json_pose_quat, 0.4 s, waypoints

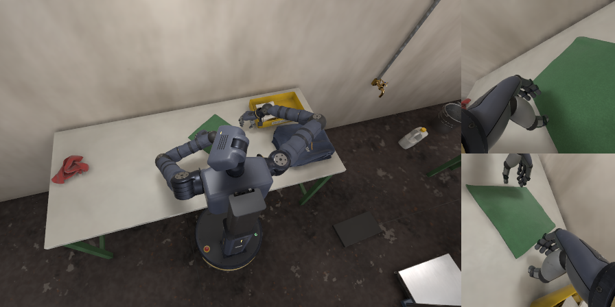R 514 -241 873, 1 1 -100, 53 85 2, 39, tips 15 20 124, 21 74 125, 4 74 125, -13 75 122, -28 76 109. L 474 51 858, 4 2 -100, -91 -41 -4, 49, tips 15 -15 124, 21 -79 125, 4 -79 125, -13 -79 122, -28 -82 109. Base. Camera -368 184 2170, 47 -18 -87, -28 -96 5
{"right": {"position": [0.514, -0.241, 0.873], "rotation": [0.003, 0.274, 0.962, 0.009], "gripper": 0.039, "thumb": [0.015, 0.020, 0.124], "index": [0.021, 0.074, 0.125], "middle": [0.004, 0.074, 0.125], "ring": [-0.013, 0.075, 0.122], "little": [-0.028, 0.076, 0.109]}, "left": {"position": [0.474, 0.051, 0.858], "rotation": [0.019, -0.838, 0.545, -0.010], "gripper": 0.049, "thumb": [0.015, -0.015, 0.124], "index": [0.021, -0.079, 0.125], "middle": [0.004, -0.079, 0.125], "ring": [-0.013, -0.079, 0.122], "little": [-0.028, -0.082, 0.109]}, "base": [0.000, 0.000, 0.000]}

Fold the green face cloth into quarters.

{"right": {"position": [0.548, -0.180, 0.874], "rotation": [0.004, 0.318, 0.948, 0.017], "gripper": 0.044, "thumb": [0.015, 0.016, 0.124], "index": [0.021, 0.077, 0.125], "middle": [0.004, 0.078, 0.125], "ring": [-0.013, 0.078, 0.122], "little": [-0.028, 0.080, 0.109]}, "left": {"position": [0.473, 0.048, 0.858], "rotation": [0.019, -0.832, 0.555, -0.010], "ring": [-0.013, -0.080, 0.122], "little": [-0.027, -0.081, 0.109]}}
